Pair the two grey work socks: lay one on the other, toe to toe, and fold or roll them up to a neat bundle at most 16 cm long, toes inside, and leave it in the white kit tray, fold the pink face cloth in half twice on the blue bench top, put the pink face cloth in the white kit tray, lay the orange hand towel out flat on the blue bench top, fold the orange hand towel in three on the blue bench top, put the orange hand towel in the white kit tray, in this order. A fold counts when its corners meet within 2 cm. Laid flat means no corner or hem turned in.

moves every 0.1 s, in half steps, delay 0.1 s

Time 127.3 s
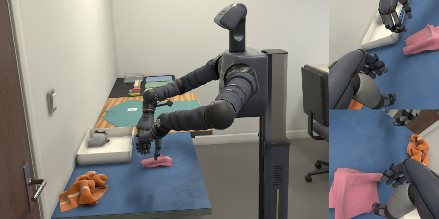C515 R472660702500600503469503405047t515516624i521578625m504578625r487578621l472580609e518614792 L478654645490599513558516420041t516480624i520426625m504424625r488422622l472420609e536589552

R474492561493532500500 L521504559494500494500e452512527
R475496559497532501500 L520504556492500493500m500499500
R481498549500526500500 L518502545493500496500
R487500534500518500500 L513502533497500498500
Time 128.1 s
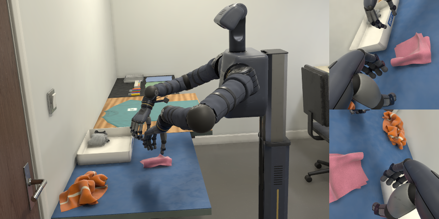C515 R466659717500600500445500416047t515516624i521578625m504578625r487578621l472580609e526611801 L484655658494600507559509420046t515484624i521423625m504422625r488422622l472420609e524594560

L500500500500498500500t500504500i500496500m500496500r500496500l500495500
R499498506 L500502504501492498500t500513500i500487500m500487500r500487500l500488499
R499498513 L500504512501484498500t500519500i500482500m500481500r500483500l500483496
R498498520499498502500 L498506520498474499500i500485500r500485500
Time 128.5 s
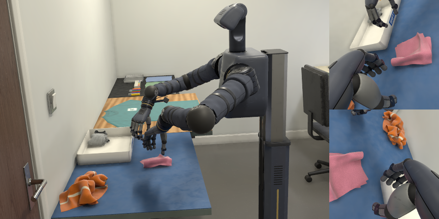C515 R466658718500600500445500416047t515516624i521578625m504578625r487578621l472580609e527611801 L484656659495600507562509422061t515491625i521415626m504415625r488414622l472412609e524594560

R498498524497496501500 L499508525498468499500
R497496529497496501500 L498508527498464499500
R498496527496496502500 L499508525498464499500l500499500
R497498526 L498508524500464500500
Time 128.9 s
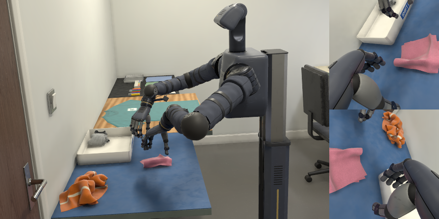C515 R465658723499600498448498415047t515516624i521578625m504578625r487578621l472580609e529609804 L483657664495600505580507440085t515503624i521403625m504403625r488403622l472402605e519602566

R497498526497498501500 L497508526500464500500e468532551
R498498527497496501500 L498508527498464499500
R498498527499496502500 L498508527498464499500
R497498526499496502500 L498510527499464497500
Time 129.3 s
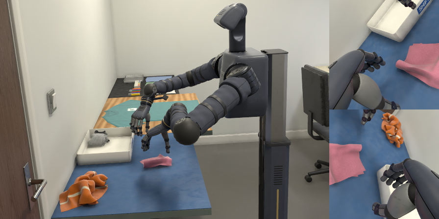C515 R465657729498600496450495413047t515516624i521578625m504578625r487578621l472580609e534607807 L483659671494600503594506468085t515504624i521403625m504403625r488403622l472402606e511611580

R498496524497496501500 L498512527499464497500
R498496524497496501500 L497516529499464497500
R498498524 L498518531499464497500e480530570
R498498520499498502500 L498520531499464497500
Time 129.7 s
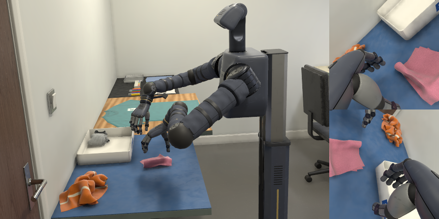C515 R464657735497600494452494412047t515516624i521578625m504578625r487578621l472580609e536605809 L482663677496600501600504495085t515503624i521403625m504403625r488403622l472402606e507619594

R499498518499496502500 L497524533498464496500
R500498516 L497528533498466496500
R498498515497498501500 L497528533500468496500
R498500511 L498528527502474497500
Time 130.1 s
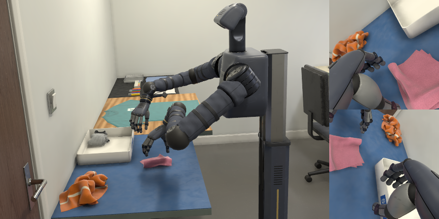C515 R464656738496600493454492411047t515516624i521578625m504578625r487578621l472580609e538605810 L481668684499600500598500522085t515503624i521403625m504403625r488403622l472402606e506626609

R499500506 L499528518499482497500
R500498504 L499528509498490499500
L501528503e503506506
L500530500
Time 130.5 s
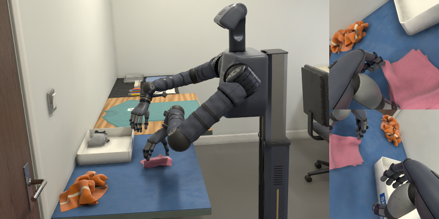C515 R463656740496600493455492411047t515516624i521578625m504578625r487578621l472580609e538604811 L481674687501600500595499531085t515503624i521403625m504403625r488403622l472402606e507630613

L498528499
L500518500
hold
hold
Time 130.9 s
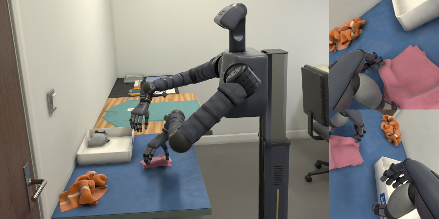C515 R463656739496600493455492411047t515516624i521578625m504578625r487578621l472580609e538604811 L481679687501600500595500530085t515503624i521403625m504403625r488403622l472402606e508631614

hold
L501500498502504501500
L499500497502508501500
L499498497500514500500
L499498497500518500500
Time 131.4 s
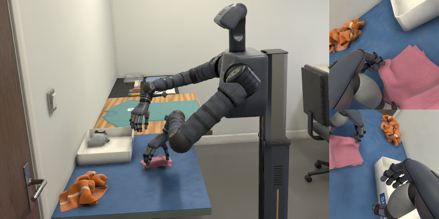C515 R463656739496600493455492411047t515516624i521578625m504578625r487578621l472580609e538604811 L481679686500600500596500526085t515503624i521403625m504403625r488403622l472402606e508630611

L499500497500518500500
L498500499500518500500
L498498499500520500500
L498500496502520501500e494484478
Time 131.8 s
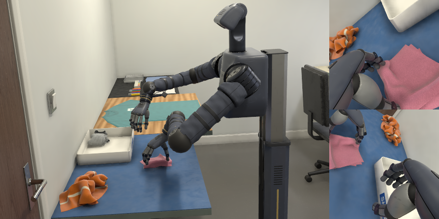C515 R463656739496600493455492411047t515516624i521578625m504578625r487578621l472580609e538604811 L481679686500600500599500512085t515503624i521403625m504403625r488403622l472402606e507628607

L499500497502518501500
L500500496500518500500
L499498497500514500500
L499500497500510500500
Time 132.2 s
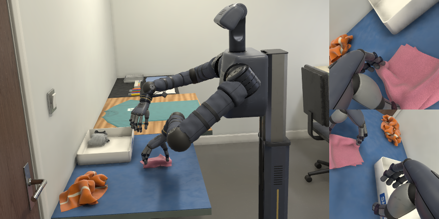C515 R463656739496600493455492411047t515516624i521578625m504578625r487578621l472580609e538604811 L481679685500600500600500498085t515503624i521403625m504403625r488403622l472402606e507625603

L500500500
hold
hold
hold
R509502493502506501500 L501480498500502500500
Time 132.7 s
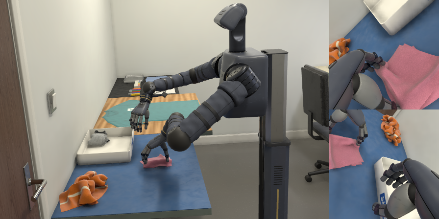C515 R463656739496600493455492411047t515516624i521578625m504578625r487578621l472580609e538604811 L480678685500600500600500495085t515503624i521403625m504403625r488403622l472402606e507625603

R517504487503516499500e508488507 L500462496500504500500
R525504482505524499500 L500456488499512502500
R530504476504530500500 L501460478501520503500
R537506473504532500500 L499468467502528504500
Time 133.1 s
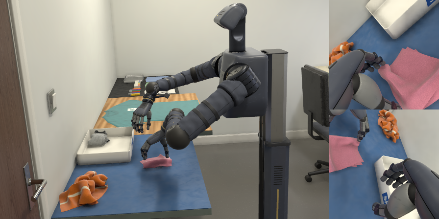C515 R467657737496600496443494418047t515516624i521578625m504578625r487578621l472580609e541603812 L481671684499600500599501488085t515503624i521403625m504403625r488403622l472402606e506620598

R538504471505534499500 L499474462502532504500e510458432
R536506470506536497500 L500476461501534503500
R535506472505536499500 L500478461501536503500
R534506474505536499500 L499478462502536504500
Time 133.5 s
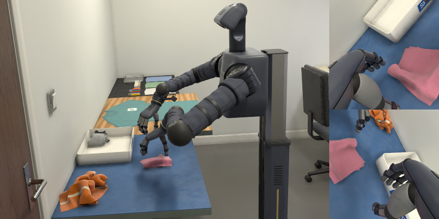C515 R476658731496600501423498436047t515516624i521578625m504578625r487578621l472580609e541606811 L480665676497600502593504464085t515503624i521403625m504403625r488403622l472402606e509611583

R534504474505536499500 L499476462502534504500
R534506474505536499500 L500478461502534504500
R534512474505534499500 L501478459502532504500
R534520474505534499500 L502480457503530502500
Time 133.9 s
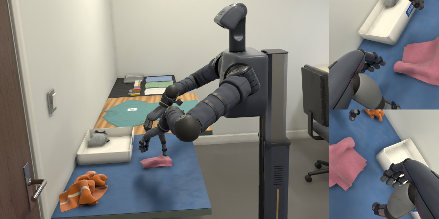C515 R483660725498600506409500459047t515516624i521578625m504578625r487578621l472580609e538615806 L480660667494600504580507441085t515503624i521403625m504403625r488403622l472402606e516602569

R534526474506536497500 L503482455502526501500
R534536474505536496500e480556451 L504484454502522501500
R533544475505532496500 L504488454502518501500
R528544479504526498500 L503492463502514501500
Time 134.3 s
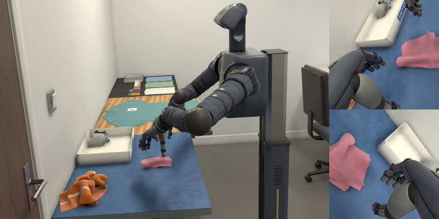C515 R491666720502600509401503485047t515516624i521578625m504578625r487578621l472580609e535627796 L481656657494600507567509427085t515503624i521403625m504403625r488403622l472402606e525594559

R520540486504518498500 L503494474502508501500e521474480
R511534493501510498500 L502496485500504500500e512482488
R505532496501504498500 L501498494500502500500
R501530498
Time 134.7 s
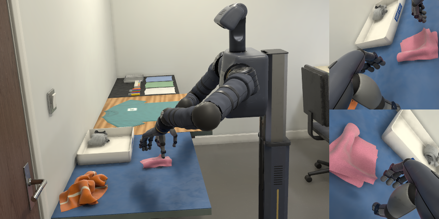C515 R495675717505599510400505497047t515516624i521578625m504578625r487578621l472580609e536633791 L481655652493599508563511423085t515503624i521403625m504403625r488403622l472402606e528591557

R500530500500500500500
R500528500
R500526500
R500516500
